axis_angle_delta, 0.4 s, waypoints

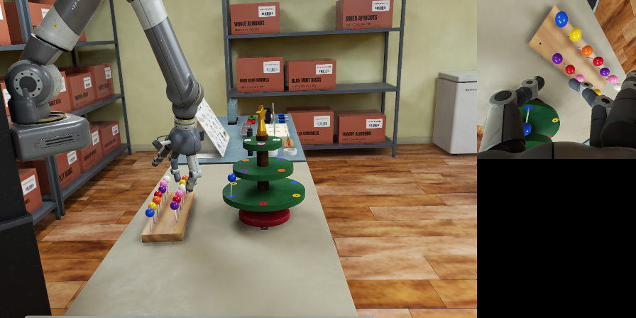R 373 -202 165, 1 18 -98, 9 98 19, 46, tips 0 -35 176, 30 125 157, 0 34 179, -30 124 157. Base. Camera -308 -1205 580, 65 71 -28, 73 -68 -4

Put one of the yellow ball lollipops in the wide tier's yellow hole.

position: -8.1 6.2 -3.5; rotation: 0.43 -0.01 0.91 13.0; thumb: 0.0 0.0 0.0; index: 0.0 0.0 0.0; middle: 0.0 0.0 0.0; ring: 0.0 0.0 0.0
base: 0.0 0.0 0.0
